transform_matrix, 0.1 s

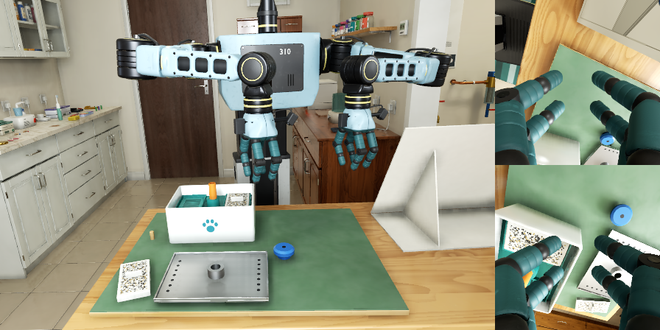R 480 -114 175, 0 -1 -100, 98 22 0, 32, tips 18 -24 131, 19 25 131, -19 23 131, -19 -24 131. L 416 139 159, 1 -1 -100, 97 23 1, 28, tips 18 22 131, 19 -23 131, -19 -22 131, -19 22 131. Base. Camera 1194 -246 416, -95 14 -29, 16 99 -4
right matrix: -0.216 0.976 0.002 0.480 0.976 0.216 -0.013 -0.114 -0.013 -0.001 -1.000 0.175; gripper: 0.032; thumb: 0.018 -0.024 0.131; index: 0.019 0.025 0.131; middle: -0.019 0.023 0.131; ring: -0.019 -0.024 0.131
left matrix: -0.235 0.972 0.010 0.416 0.972 0.235 -0.015 0.139 -0.016 0.006 -1.000 0.159; gripper: 0.028; thumb: 0.018 0.022 0.131; index: 0.019 -0.023 0.131; middle: -0.019 -0.022 0.131; ring: -0.019 0.022 0.131
base: 0.000 0.000 0.000

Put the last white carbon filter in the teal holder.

right matrix: -0.216 0.976 0.002 0.480 0.976 0.216 -0.008 -0.118 -0.008 0.001 -1.000 0.174; middle: -0.019 0.024 0.131; ring: -0.019 -0.023 0.131
left matrix: -0.234 0.972 0.009 0.416 0.972 0.234 -0.009 0.135 -0.011 0.007 -1.000 0.160; index: 0.019 -0.022 0.131
base: 0.001 0.001 0.000
